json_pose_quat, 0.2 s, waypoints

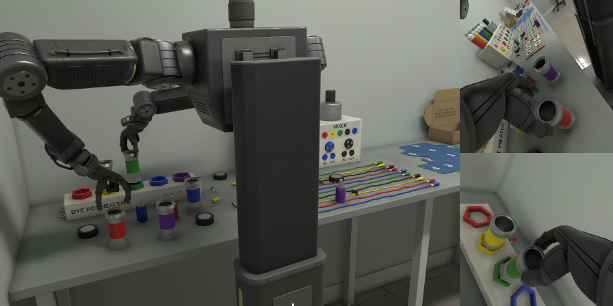R 492 233 189, 0 0 -100, 93 37 0, 45, tips 13 10 104, 20 67 106, 5 67 105, -9 36 47, -18 35 43. L 190 344 134, 0 0 -100, -22 98 0, 63, tips 13 -1 105, 20 -77 106, 5 -77 106, -8 -34 56, -18 -33 50. Base. Camera -825 452 528, 88 -40 -27, -43 -90 -4
{"right": {"position": [0.492, 0.233, 0.189], "rotation": [0.000, 0.562, 0.827, 0.000], "gripper": 0.045, "thumb": [0.013, 0.010, 0.104], "index": [0.020, 0.067, 0.106], "middle": [0.005, 0.067, 0.105], "ring": [-0.009, 0.036, 0.047], "little": [-0.018, 0.035, 0.043]}, "left": {"position": [0.190, 0.344, 0.134], "rotation": [0.001, -0.110, 0.994, 0.001], "gripper": 0.063, "thumb": [0.013, -0.001, 0.105], "index": [0.020, -0.077, 0.106], "middle": [0.005, -0.077, 0.106], "ring": [-0.008, -0.034, 0.056], "little": [-0.018, -0.033, 0.050]}, "base": [0.000, 0.000, 0.000]}

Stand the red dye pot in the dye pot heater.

{"right": {"position": [0.493, 0.235, 0.189], "rotation": [-0.001, 0.562, 0.827, 0.004], "gripper": 0.030, "thumb": [0.014, 0.030, 0.101], "index": [0.019, 0.056, 0.104], "middle": [0.005, 0.056, 0.103]}, "left": {"position": [0.191, 0.344, 0.130], "rotation": [0.001, -0.108, 0.994, 0.001], "thumb": [0.012, -0.001, 0.105]}}
